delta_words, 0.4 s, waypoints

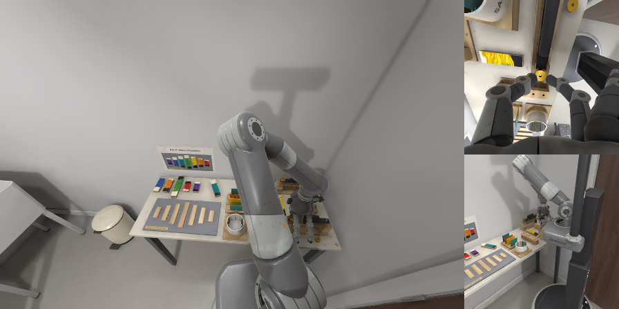R 317 768 380, 0 100 0, 4 0 -100, 16, tips 0 -21 176, 30 125 157, 0 18 178, -30 124 157. Base. Camera 923, 0 67 74, 100 0 0

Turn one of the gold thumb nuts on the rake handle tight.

R right 2 down 9 away 1 ccw 46 close 1t500500500i500500500m500500500r500500500 B500500500
